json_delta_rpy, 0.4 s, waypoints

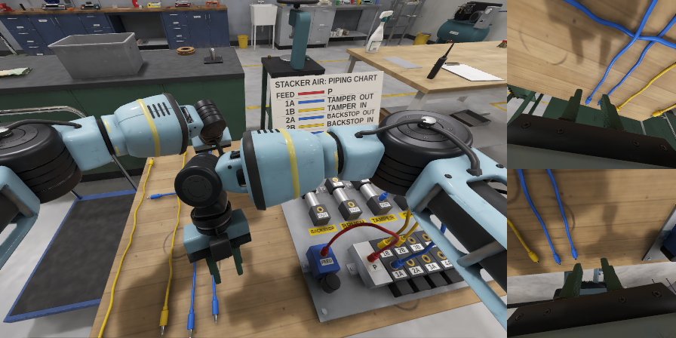R 308 52 80, -41 -14 -90, 35 -94 -1, 34. L 689 141 63, 41 14 -90, -33 94 0, 34. Base. Head 0 46. Camera 199 0 491, 69 0 -72, 0 -100 0

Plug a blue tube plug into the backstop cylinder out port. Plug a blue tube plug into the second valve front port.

{"right": {"position": {"x": -42.6, "y": 31.8, "z": -21.0}, "rotation": {"roll": -8.6, "pitch": 20.9, "yaw": -9.6}}, "left": {"position": {"x": 79.5, "y": 38.5, "z": -4.3}, "rotation": {"roll": 8.1, "pitch": -20.9, "yaw": -9.0}}, "base": {"forward": -0.2, "left": 0.0, "turn_left": 0.0}}
